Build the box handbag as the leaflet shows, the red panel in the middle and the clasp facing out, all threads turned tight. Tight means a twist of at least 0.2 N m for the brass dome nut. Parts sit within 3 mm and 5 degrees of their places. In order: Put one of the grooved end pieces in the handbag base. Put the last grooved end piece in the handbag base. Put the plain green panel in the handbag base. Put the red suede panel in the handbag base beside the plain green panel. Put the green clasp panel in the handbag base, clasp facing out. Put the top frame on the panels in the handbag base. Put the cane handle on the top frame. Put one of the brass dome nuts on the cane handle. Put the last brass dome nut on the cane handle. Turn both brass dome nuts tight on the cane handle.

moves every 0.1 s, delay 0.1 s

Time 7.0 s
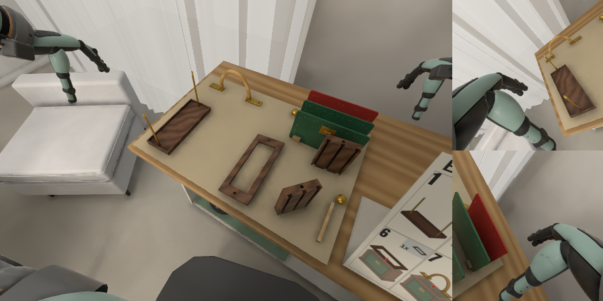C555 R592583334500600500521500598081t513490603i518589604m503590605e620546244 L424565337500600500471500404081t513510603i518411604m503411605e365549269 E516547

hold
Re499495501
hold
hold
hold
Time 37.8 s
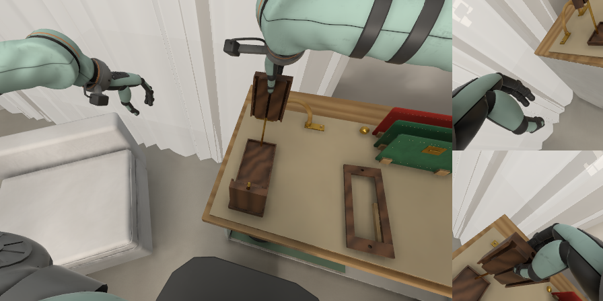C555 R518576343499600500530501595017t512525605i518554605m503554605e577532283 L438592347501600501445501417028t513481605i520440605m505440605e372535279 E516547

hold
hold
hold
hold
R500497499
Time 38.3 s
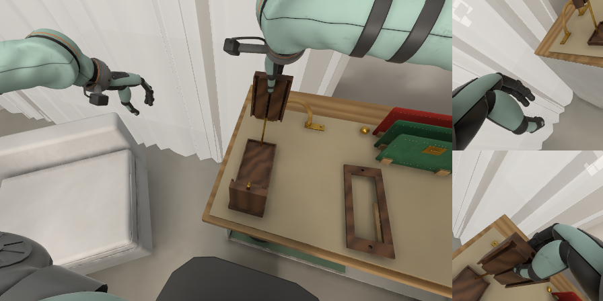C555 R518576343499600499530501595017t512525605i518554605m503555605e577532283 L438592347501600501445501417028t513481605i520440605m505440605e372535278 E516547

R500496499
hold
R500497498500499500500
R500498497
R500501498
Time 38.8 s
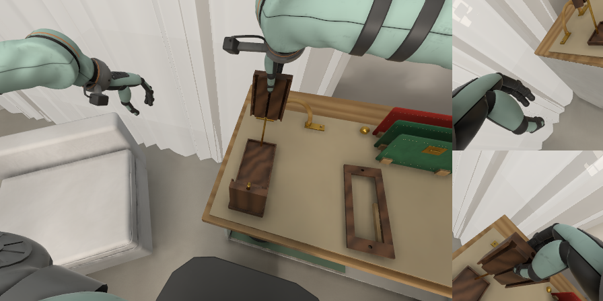C555 R518576343500600499530501595017t512525605i518554605m503555605e577532283 L438592347501600501445501417028t513481605i520440605m505440605e372535278 E516547

R501503499
R501503498
R501502498
hold
hold
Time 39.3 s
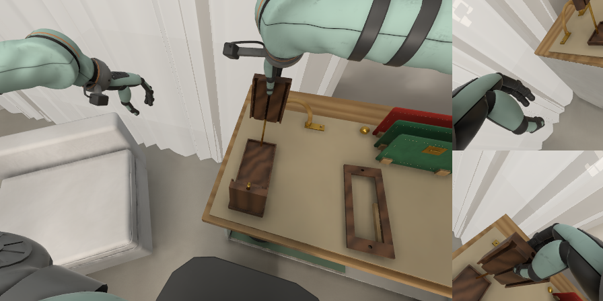C555 R518578343500600499530501596017t512525605i518554605m503555605e577533283 L438592347501600501445501417028t513481605i520440605m505440605e372535278 E516547

R500509498
R501520498t502511497m501496499
R501528499
R501533499
R501538498
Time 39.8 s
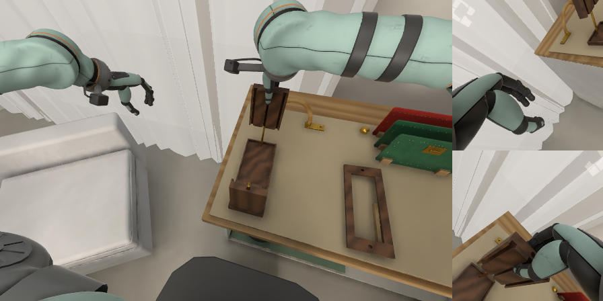C555 R518586343500600499530501595017t513525605i518554605m504554605e577538284 L438592347501600501445501417028t513481605i520440605m505440605e372535278 E516547

R501540498
R500535498501500500500
R500527499
R501518499
R501511498
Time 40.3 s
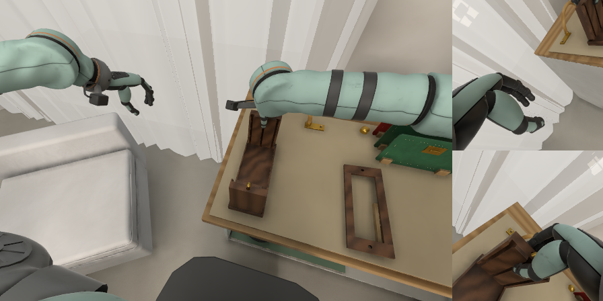C555 R518606343500600500530500596017t513525605i518554605m504554605e577550285 L438592347501600501445501417028t513481605i520440605m505440605e372535278 E516547

R501505498
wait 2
Rt500506498i500497499m500498499
Rt500499500i500499500m500499500
Ri500501500m500501500
Rt500499500i500502500m500502500
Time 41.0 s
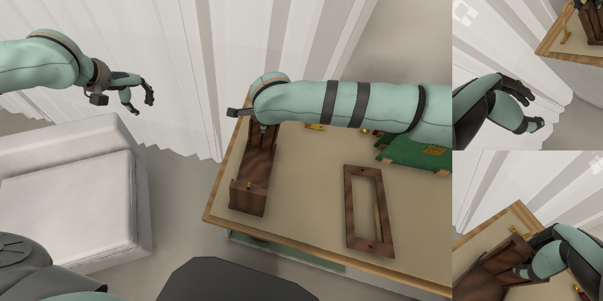C555 R518610343500600500530500596020t513523605i518555605m504555605e577553285 L439592347501600501445501417028t513481605i520440605m505440605e372535278 E516547

Rt500499500i500503500m500503500
Rt500498500i500503500m500503500
Rt500492500i500507500m500506500
Rt500493500i500505500
Rt500495499
hold
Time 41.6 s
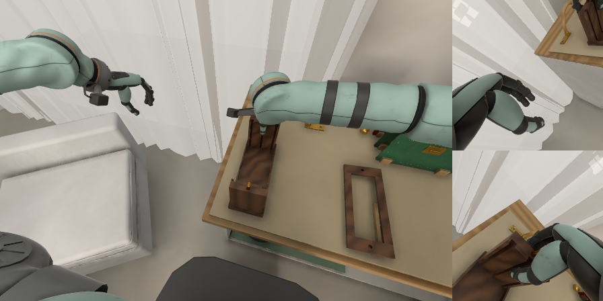C555 R518610343500600500530500596034t513516605i518562605m504562605e577553285 L438592347501600501445501417028t513481605i520440605m505440605e372535278 E516547

Rm499501500
hold
R501493499
R501482499t500501500
R508471498
R519465497
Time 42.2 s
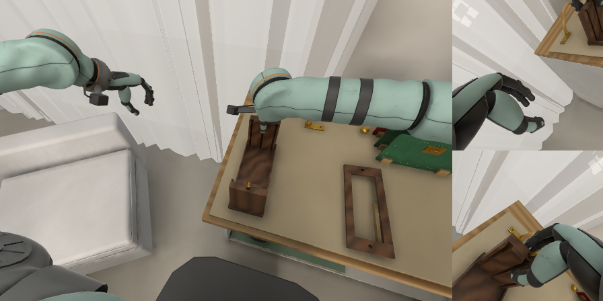C555 R518605343500600500529500596034t513516604i518562605m503563605e578548284 L438592347501600501445501417028t513481605i520440605m505440605e372535278 E516547

R531470497t500504500i500496500m500495500
R542482496
R548493495i500496500m500495500
R550500496t499503500i500497500
R550502496t500502500i500499500m500499500
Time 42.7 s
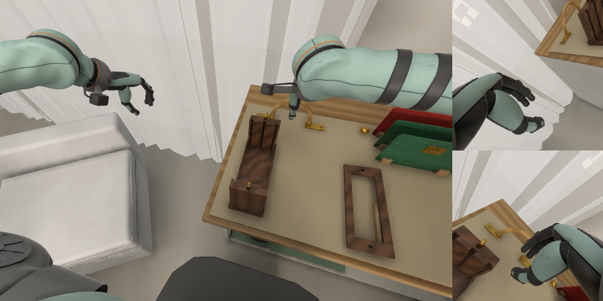C555 R539595341499600500529500596026t513520604i518558605m503558605e596545275 L438592347501600501444501417028t513481605i520440605m506440605e371535278 E516547

R550503495t500500501i500499500m500499500
R550503495t500500501
R550503495t500505499i500496499m500498499
R551502495t500502499i500499500m500499500
R551502496t500501500m500500501
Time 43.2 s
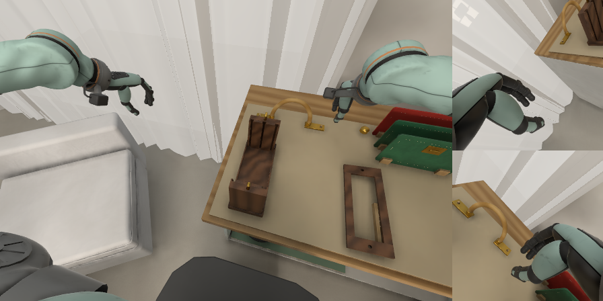C555 R567597339499600500529500596020t513523604i518555605m503556605e612547259 L438592347501600501445501417028t513481605i520440605m505440605e371535278 E516547

R550503496m500501501
R550502495500501499500
R549502495i500501500
R549503496
R550503496
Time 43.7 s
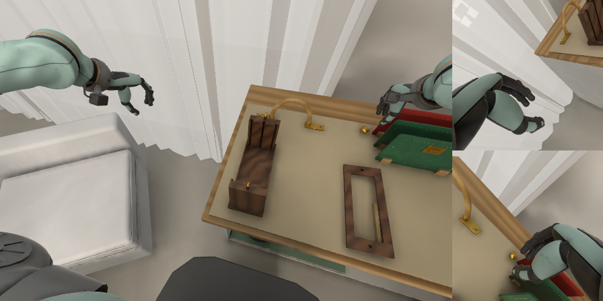C555 R594599337500600500530500595022t513522605i518556605m503557606e620548246 L438592347501600501444501417028t513481605i520440605m505440605e371535278 E516547

R550502495e507499484
R548502495e505499488
R546502496e504503490
R539502496e502502495
R528501497e501502497
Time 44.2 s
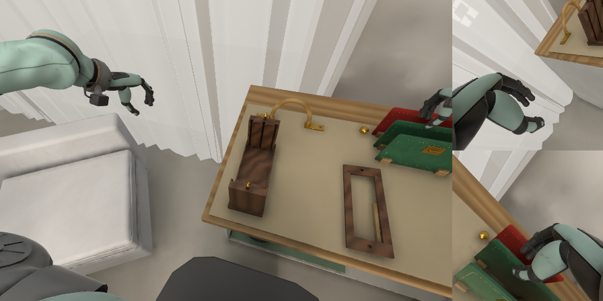C555 R621602335500600499530501595022t513522605i518557605m503557606e622548239 L438592347501600501445501417028t513481605i520440605m505440605e371535278 E516547

R517499498
hold
hold
hold
hold
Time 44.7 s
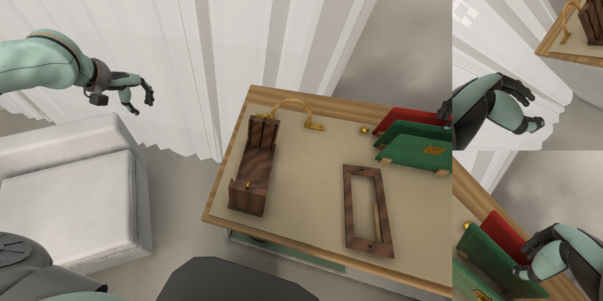C555 R627602334500600500530500595022t513522605i518557605m503557606e623548238 L438592347501600501445501417028t513481605i520440605m505440605e371535278 E516547

hold
hold
R499499499
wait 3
R499506499
R499514499
R500516499
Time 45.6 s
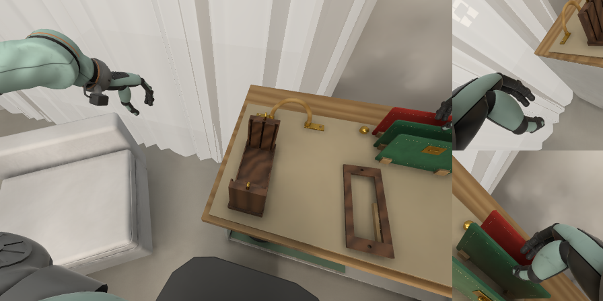C555 R627603334500600500530500595022t513522605i518557605m503557606e623549239 L438592347501600501445501417028t513481605i520440605m505440605e371535278 E516547

R500514499
R500507499
R500501499501501500500
hold
Rt500503500i500498501m500496500
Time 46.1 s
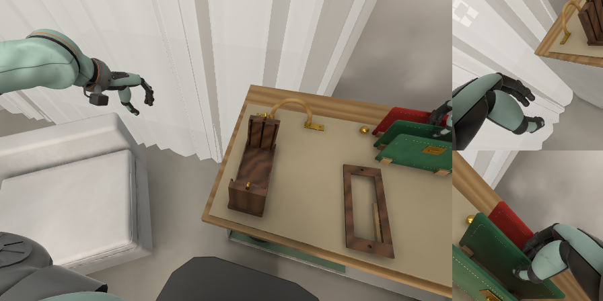C555 R627610334500600500531500595022t513522605i518557605m503557606e622552239 L438592347501600501445501417028t513481605i520440605m505440605e371535278 E516547

Rt500505500i500496501m500494500
Rt500505500i500495500m500494500
Rt500505500i500493500m500494500
Rt500505500i500493500m500494500
Rt500505500i500494500m500494500
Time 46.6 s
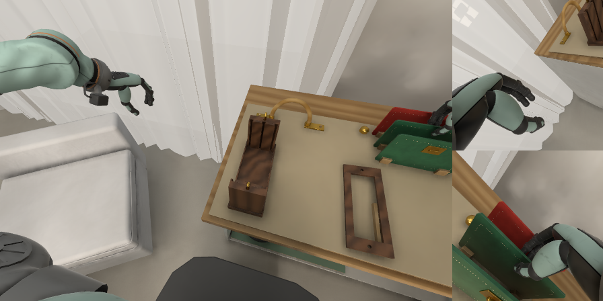C555 R627610334500600500531500595011t513527605i518552606m503550606e622552239 L438592347501600501445501417028t513481605i520440605m505440605e371535278 E516547

Rt500505500i500492499m500494499
Rt500505500m500495499
Rt500503499i500497499m500498499
Rt500508497i499497498m501498498
hold
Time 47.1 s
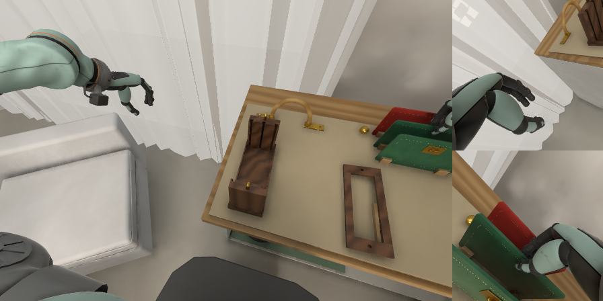C555 R627610334500600500531500595001t513531605i518544606m503544606e622552239 L438592347501600501445501417028t513481605i520440605m505440605e371535278 E516547

Rt501509497i499495498m500496498
Rm500495499
hold
hold
R499487499
R498475499
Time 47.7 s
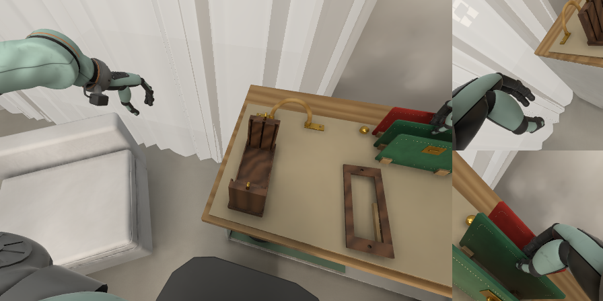C555 R627609334500600500531500595000t513532605i517544605m503544606e623551239 L438592347501600501445501417028t513481605i520440605m505440605e371535278 E516547

R493467498500498500500
R486463497500497500500
R477462496500496500500
R469462495500494501500
R466462495499494501500
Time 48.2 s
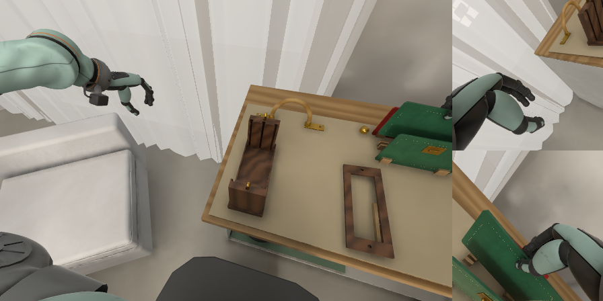C555 R621593334500600501527499596000t513532605i517545605m503544606e623545237 L438592347501600501445501417028t513481605i520440605m505440605e371535278 E516547

R465461495499494500500
R465461495500493500500
R465462495500493501500
R465462495500493501500
R464462495500493500500e492483510
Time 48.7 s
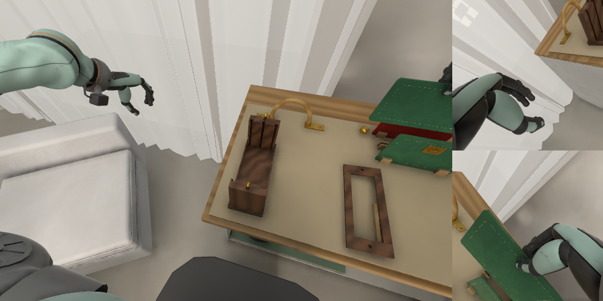C555 R600570331500600501514499599000t513532605i517545605m503544606e621535238 L438592347501600501445501417028t513481605i520440605m506440605e371535278 E516547

R462466495500491500500e491483512
R459471494499489500500
R455479493499485501500t499508498i500495499
R453487493500482501500
R453496494500480500500
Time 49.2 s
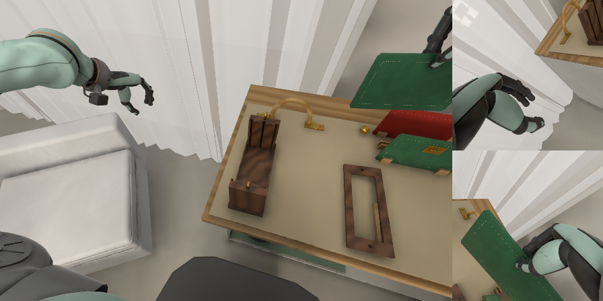C555 R577555329500600500491500600000t513532605i518545606m503544606e617528245 L438592347501600501445501417028t513481605i520440605m505440605e371535278 E516547

R452502494500478500500
R453506493500478501500
R454507493500478501500
R454508493500478501500
R454508493500478501500
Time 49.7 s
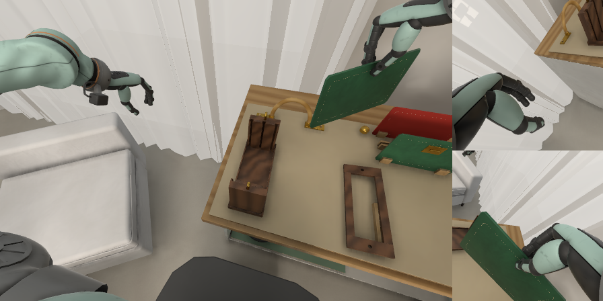C555 R553557327501600500455500590000t513532605i518545606m503544606e613531253 L438592347501600501445501417028t513481605i520440605m505440605e371535278 E516547

R454507493500478501500
R454507493500478501500
R454508493500478501500
R455508494500478501500
R455507493501478500500
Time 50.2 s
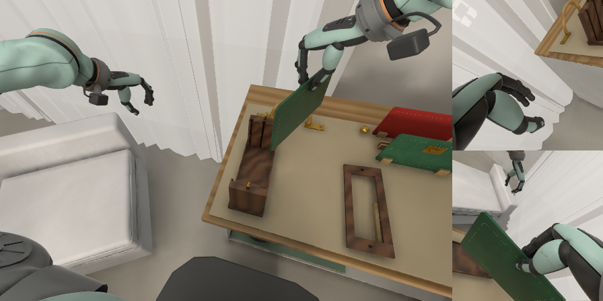C555 R524563324500600500420500559000t513532605i518544606m503544606e600538271 L438592347501600501445501417028t513481605i520440605m505440605e371535278 E516547

R456508493501479500500
R460512494500481501500
R467517494500484501500
R481518496501491501500
R493517498501496501500
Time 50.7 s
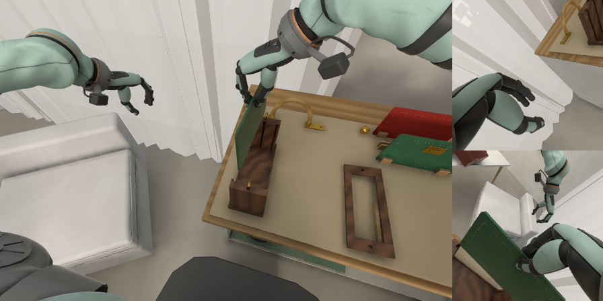C555 R503571321500600500404500528000t513532605i518544606m503544606e587545281 L438592347501600501445501417028t513481605i520440605m505440605e372534278 E516547

R499510498
R502501498500500500500
R501498498
hold
hold
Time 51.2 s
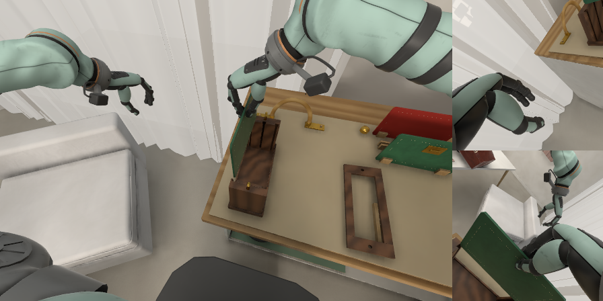C555 R501575321499600500403499526000t513532605i518544606m503544606e586547281 L438592347501600501445501417028t513481605i520440605m505440605e372534278 E516547

R501500499500498502500
R501502499501496504500
R501503498501497503500
R501504498
R500504498
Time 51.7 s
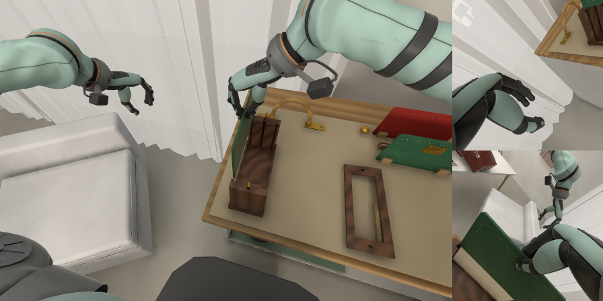C555 R501576321496600501403496522000t513532605i518544606m503544606e587550281 L438592347501600501445501417028t513481605i520440605m506440605e372535278 E516547

R500504498
R501504498
R501504499
R501504499
R501504499
